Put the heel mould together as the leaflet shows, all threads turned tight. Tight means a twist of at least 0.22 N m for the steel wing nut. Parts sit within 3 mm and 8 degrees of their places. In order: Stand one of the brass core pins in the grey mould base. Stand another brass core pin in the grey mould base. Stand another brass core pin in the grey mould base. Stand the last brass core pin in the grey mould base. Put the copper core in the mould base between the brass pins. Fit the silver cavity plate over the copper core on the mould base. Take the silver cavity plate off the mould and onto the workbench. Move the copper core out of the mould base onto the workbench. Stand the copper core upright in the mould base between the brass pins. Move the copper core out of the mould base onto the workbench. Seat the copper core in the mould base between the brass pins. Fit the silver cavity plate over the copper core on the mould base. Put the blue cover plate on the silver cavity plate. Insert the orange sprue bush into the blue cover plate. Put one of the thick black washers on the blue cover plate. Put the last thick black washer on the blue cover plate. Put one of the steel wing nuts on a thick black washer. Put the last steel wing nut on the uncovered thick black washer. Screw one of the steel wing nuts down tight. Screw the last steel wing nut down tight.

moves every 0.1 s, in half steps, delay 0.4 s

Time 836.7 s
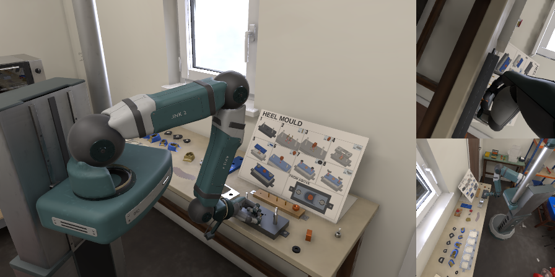C527 R541668439590541483519500598000t517535606i519556608m507545564e512558431

Rm500500502
Rm500500501
hold
hold
R496496500500500500500i500500499
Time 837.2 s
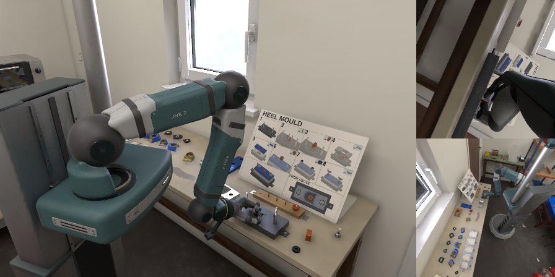C527 R541668439590541483519500598001t517535606i518559608m506543572e512558431

R490492501500498500500
R488488501
R488488501i500502501
R492492501
Ri499504502
Ri499506502
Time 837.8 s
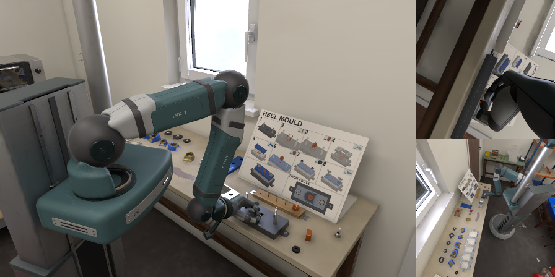C527 R540668439590541483518500598000t517535606i519557607m506543572e512558431

R498498502498500500500i499507502
hold
R498494500i499508502
R498478500i498509502
R500460500i498510502
R502446502i498511502
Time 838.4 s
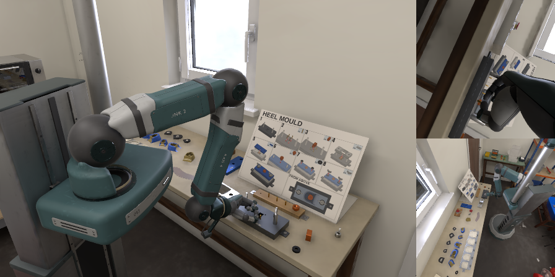C527 R539667439590541484517500598000t517535606i519555607m506543572e511557432

R504444500i498512502
R508442499i498513503
R508442501504504502500i497515503
R508456497507508513500i500502500m500500501
R508468501511510523500i501494499
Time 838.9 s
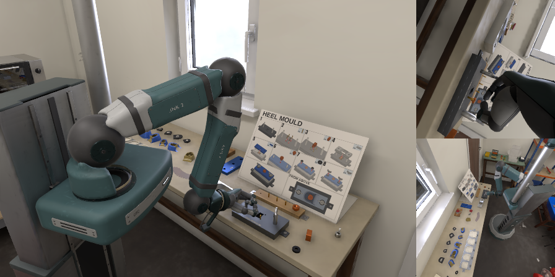C527 R538660440590541485516501599000t517535606i519555607m506543573e510550432

R507480507515512528500i501492499m500500501
R507490513515512530500m500500501
R507494513515514530500
R506494515515514530500
R506496517513514530500
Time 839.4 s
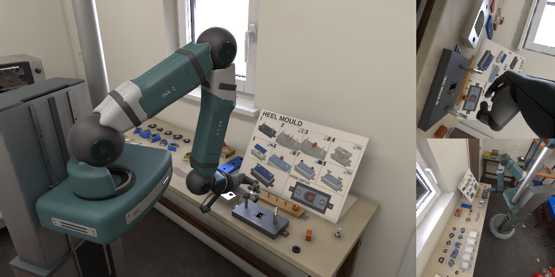C527 R539648441585550484520497598004t517535606i518565609m506543573e503532428

R506496519513514530500
R506496517513516530500
R506496517511518527500
R506496515511518527500
R506496517511520527500
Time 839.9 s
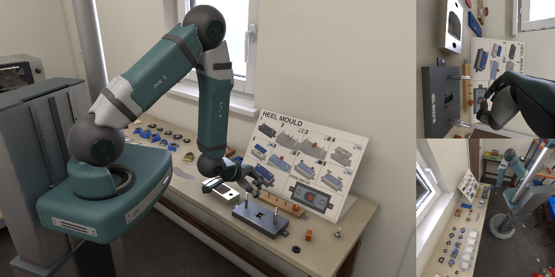C527 R540647445564575482536492593001t517535606i518560608m506543574e497520425

R506496517509520527500
R506496515509520527500
R506496515509520525500
R505498513507518523500
R503498508504512515500
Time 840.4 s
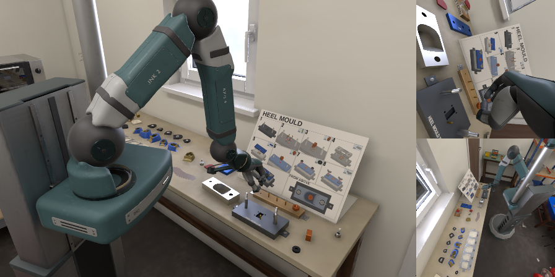C527 R541647450538591483553494584001t517535606i518560608m506543574e492514422

R502498504502504504500
R500500500
hold
hold
hold
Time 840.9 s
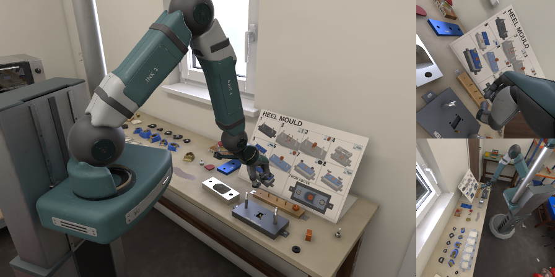C527 R542647453518597484566500575001t517535606i518560608m506543574e490512421

Rt501499502i500501502
Rt501493508i498510511
Rt500476517i497527517
Rt499461516i497537513
Rt499466509i499532504
Rt498476500i501519498
Rt498489497
hold
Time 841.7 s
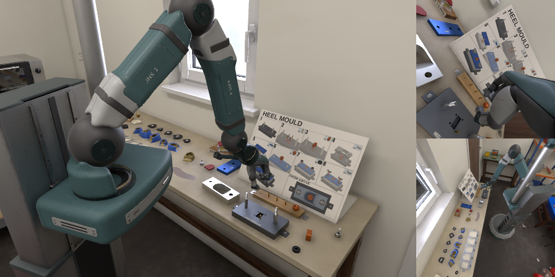C527 R542647453518597484566500575026t518520620i515579624m506543574e490512422

hold
Rt500512501i500486502
Rt500517502i500483502
Rt500516501i500485501
Rt500512500i500489500
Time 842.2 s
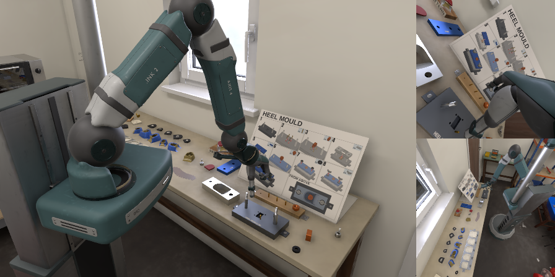C527 R542647453518597484566500575070t515489623i516606624m506543574e490512422

Rt500511500i500489500
Rt500513500i500489500
Rt500512500i500489500
Rt500509500i500488500
Rt500509500i500487500
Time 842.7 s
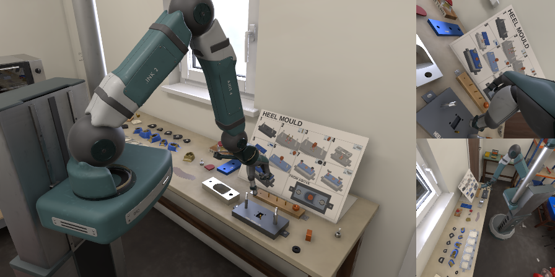C527 R542647453518597484566500575043t516507625i516587626m506543574e490512422

Rt500509500i500488500
Rt500510500i500493500
Rt500502499i500495499
R500500500t500502500i500501500
R507508511
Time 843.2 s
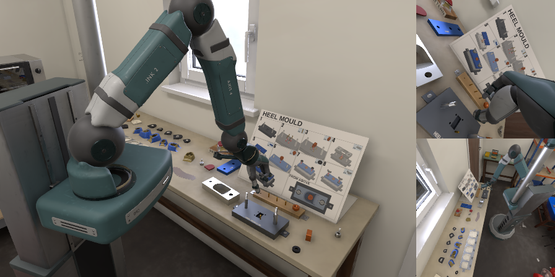C527 R542647453518597484566500575018t515522625i516569626m506543574e490512422

R519520530500496500500
R531532550500494500500
R539540567500492500500
R537544565500492500500
R530542554
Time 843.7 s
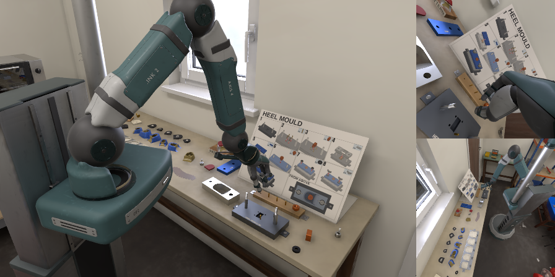C527 R543648454518597484566500575008t516530625i516563626m506543574e490513422

R520540536502496500500
R510536519
R503534508
R500534502
R498524500
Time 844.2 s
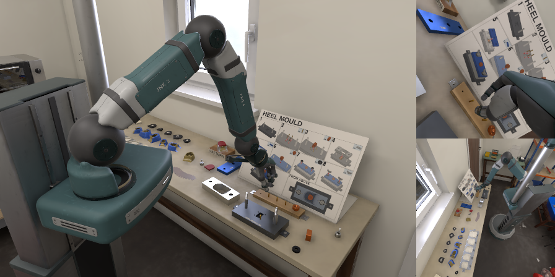C527 R552659470519597485561501579008t516530625i516563626m506543574e497525431

R498510500
hold
hold
R500500498500500500500
R502500498t499506500i500493500
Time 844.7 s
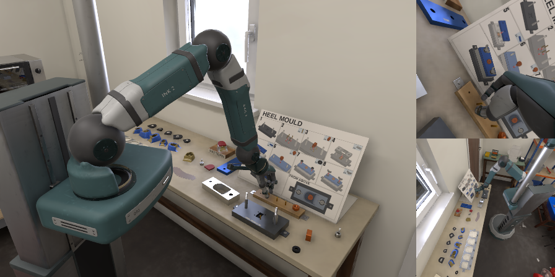C527 R553667471519597485561500579008t516530625i516563626m506543574e501534434

hold
Rt500506499i501492499
Rt500506499i501492499
Rt500505500
R500500500t500502500i500498500
Rt500500499i500498499m500500499
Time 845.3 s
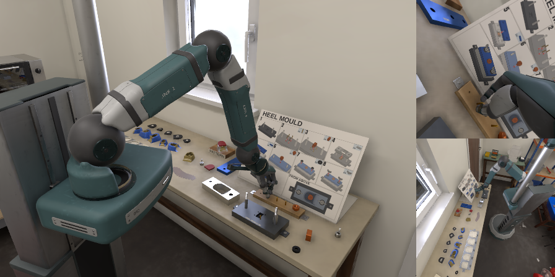C527 R553667471519597485561500579000t515535625i516557626m506543574e501534434

Rm500500498
Rt501501499
Rm500500498
hold
R500498500
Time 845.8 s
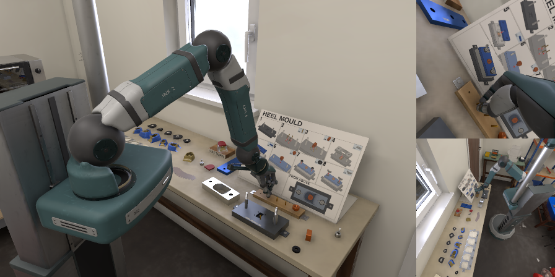C527 R553667471519597485561500579000t515537624i516553626m506543574e501534434

R500488500
R498476496
R498464484500502500500
R496460465500506500500
R491474437500510500500
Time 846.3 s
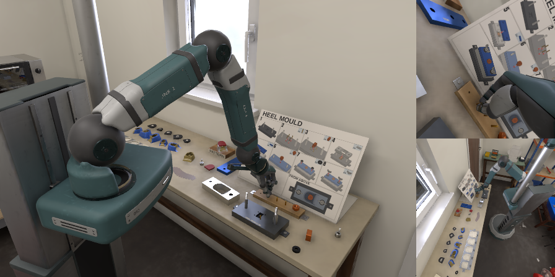C527 R553667471519597485561500579000t515537624i516553626m506544572e501534434

R486490412500514500500
R476498407500514500500
R471502416500512500500
R476510443500508500500
R488518466500504500500
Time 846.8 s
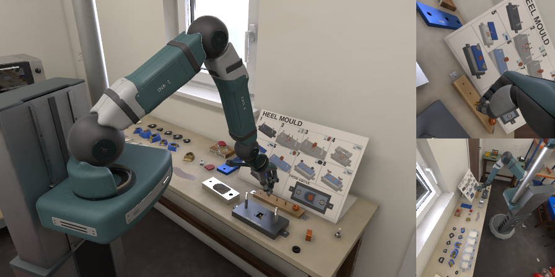C527 R551659461518597484565500576000t515537624i516553626m506544571e499526429

R496514485
R501504494
R500500498500500502500
hold
R502500500500500500500
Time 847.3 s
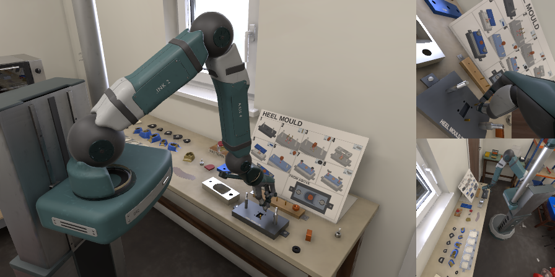C527 R546662445517597483571500570000t515537624i516553626m506543571e501524422

R500500498
R496504498
R494508497
R498508498
R502506498
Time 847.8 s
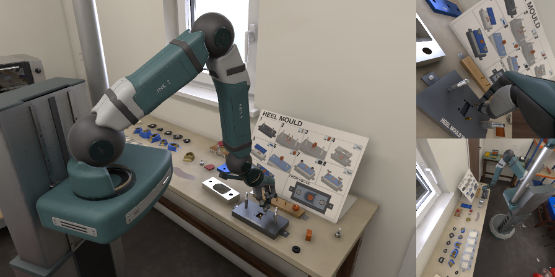C527 R546662445517597483571500570000t515537624i516553626m506543571e501524422

R502504498
R500504498
R500502500
hold
hold
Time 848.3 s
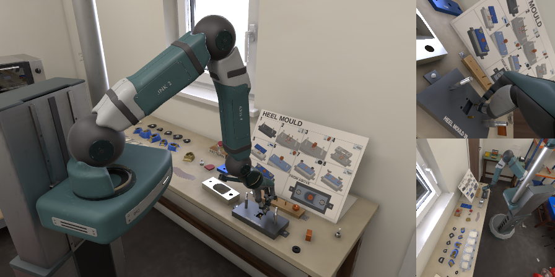C527 R545664444517597482571500570000t515537624i516553626m506543571e502525423

R500502500
R498506500
R498508500
R498508500t499501500i500499500
Rt500501500
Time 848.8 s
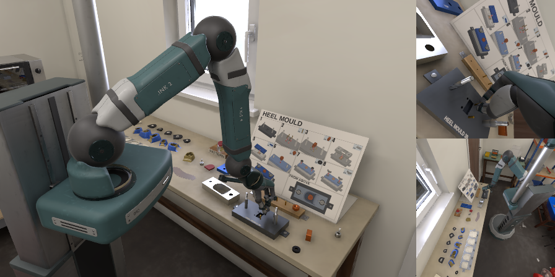C527 R545664444517597483571500570000t515537624i516553626m506543571e502526423

Rt500499500i500501500
Rt501497500i500503500
Rt500496500
Rt500498500i499505500
Rt500501500m500500502
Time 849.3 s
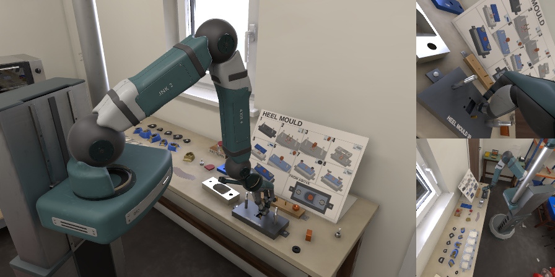C527 R545666445517597483571500570000t515536624i516554626m506543571e503527423

Rt500501500
Rm500500502
hold
Rm500500501
hold
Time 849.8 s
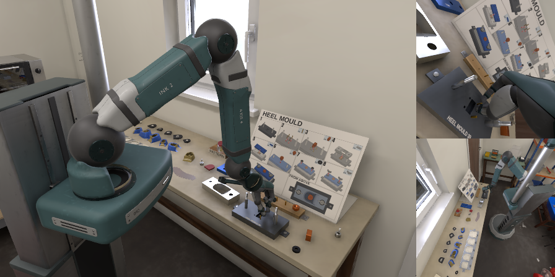C527 R545666444517597483571500570002t515534624i516558626m506543572e503527423

hold
R505482507
R514466518500498500500t500496500i500504500
R532472542500494500500
R549486564500492500500
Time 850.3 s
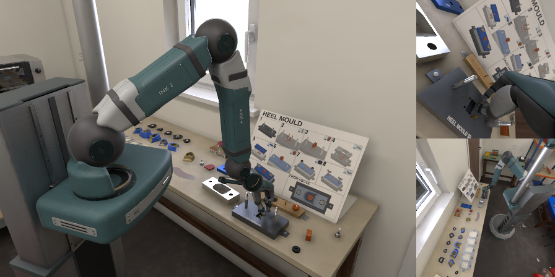C527 R545666444517597483571500570002t515534624i516559626m506544574e503527423

R552498572500492500500
R545504569500492500500
R528512553500494500500
R517522532
R506530515
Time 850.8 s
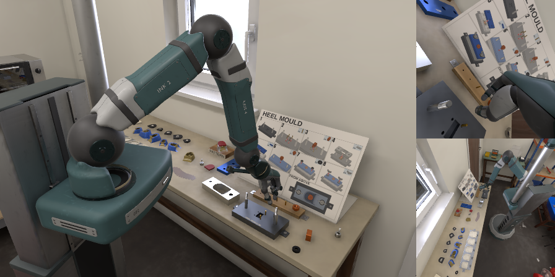C527 R553660455518597483568500573007t515531624i516563626m506544574e501525425

R501530506
R500518502500500498500
hold
hold
R498498500500500500500t500505500i500494500
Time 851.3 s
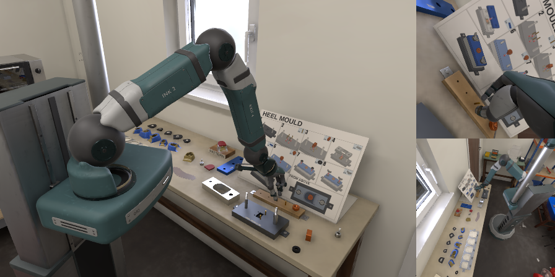C527 R559666465518597484566501576007t515531624i516563626m506544574e503533430

hold
R500500500i501493500
Rt500504500i501493500
Rt500504500i501494499
Rt500504500
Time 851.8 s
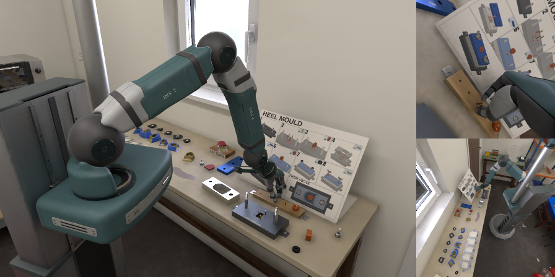C527 R559667465518597484565500576006t515531624i516562626m506544574e504535431

Rt500501500
Rt500502499i500497499m500500499
Rm500500498
Ri500499500
Rm500500498
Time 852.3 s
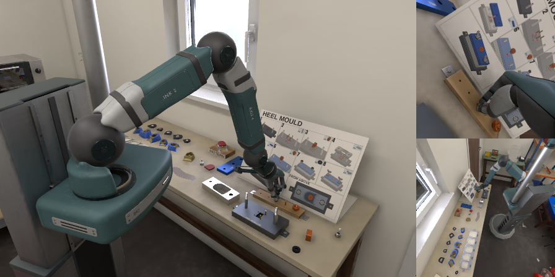C527 R559667465518597484565500576000t515536625i517552626m506544574e504535431

Rm500500499
Rt500501500i500499500m500500501
Rt500498500i500499500m500500501
Rt500496500i500502500
Rt500494500i499504501
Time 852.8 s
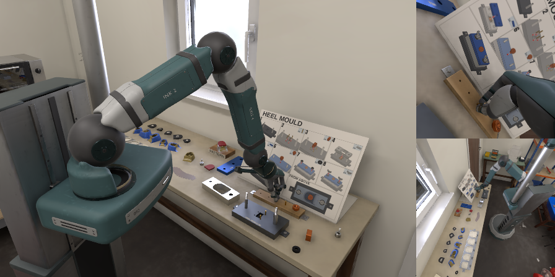C527 R559667465518597484565500576000t515535625i517552626m506544572e504535431

Ri499511500m500500501
Rt500501500i499508500
Rt500504500i499504499
Ri500501500
Ri500499500
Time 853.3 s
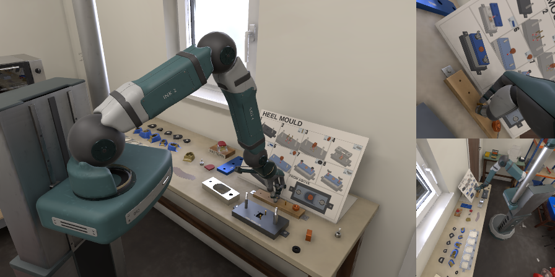C527 R559667465518597484565500576003t515531625i516555626m506544573e504535431

hold
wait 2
R502500502t500506500i501494500
hold
Rt500506500i501493500
Rt500505499i500495499
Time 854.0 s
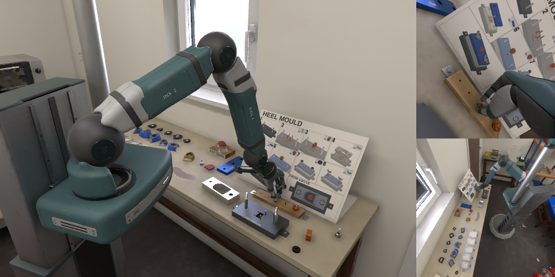C527 R559667465518597484565500576003t515534625i516559626m506544574e504535431

Rt500502499i500497499
Rm500500499
Rm500500498
hold
hold
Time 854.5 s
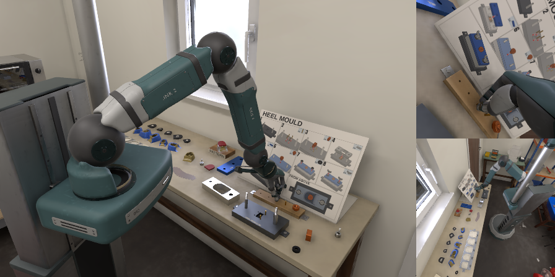C527 R560667465518597484565500576000t515538625i516554626m506544574e504535431

R498496498
R498492498
R498494498
hold
hold
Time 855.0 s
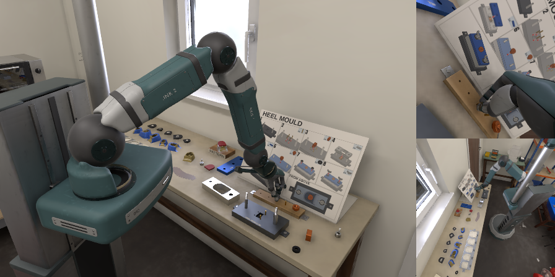C527 R560667465518597484565500576000t515538625i516554626m506544572e504535431

hold
R500488500
R498474498
R483466486
R467468474
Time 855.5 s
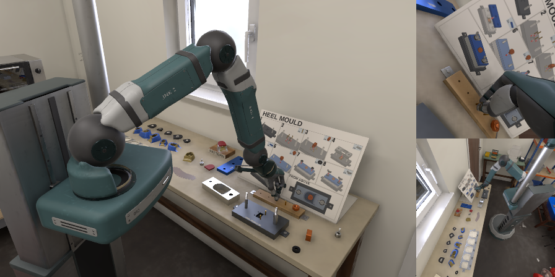C527 R559666465518597484565500576000t515538625i516554626m506544572e503534430

R448480460500502500500
R435494448
R437500449500502500500
R445502454500502500500
R463510468
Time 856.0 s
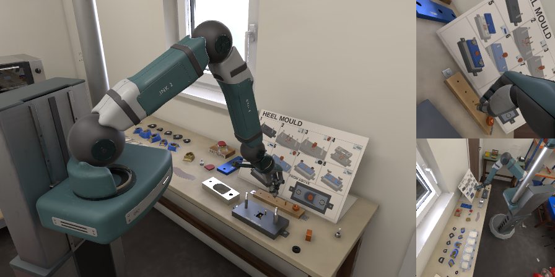C527 R556660462518597484565500576000t515538625i516554626m506544572e500527428

R482518482500502502500
R493514493
R498504498
hold
hold
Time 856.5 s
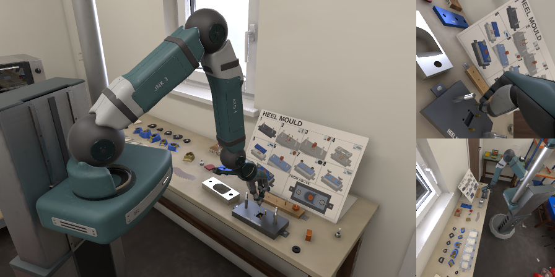C527 R541660450519597484567499574000t515538625i516554626m506544572e498522425

R500504496
R499508492
R499508494500502500500
R502506498
R502506500
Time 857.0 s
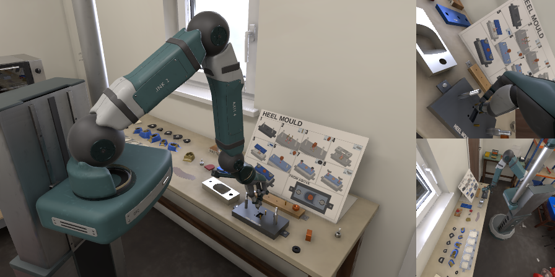C527 R540662449518597484567500574000t515538625i516554626m506544572e499523426

hold
R500502500
hold
hold
hold
